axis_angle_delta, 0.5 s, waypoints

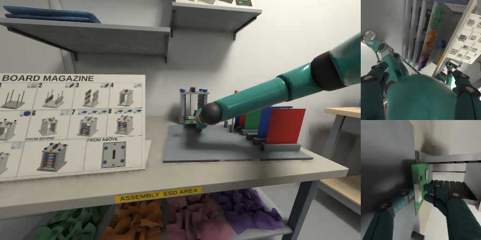R 527 -559 52, 68 -62 -38, 29 -25 92, 17, tips 0 -21 148, 12 13 146, -12 13 145. L 95 362 85, 40 -71 -58, 61 -27 75, 126, tips 0 75 145, 12 -74 147, -12 -74 147. Base. Head -46 16. Camera 173 -67 231, 67 -69 -28, -72 -70 0

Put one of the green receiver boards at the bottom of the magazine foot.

right position: -1.3 1.2 -0.1; rotation: -0.71 -0.70 -0.01 1.8; gripper: 1.8; thumb: 0.0 0.2 -0.3; index: 0.0 0.3 0.1; middle: 0.0 0.3 0.0
left position: 0.0 0.0 0.0
base: 0.0 0.0 0.0
head: 0.2 -0.1
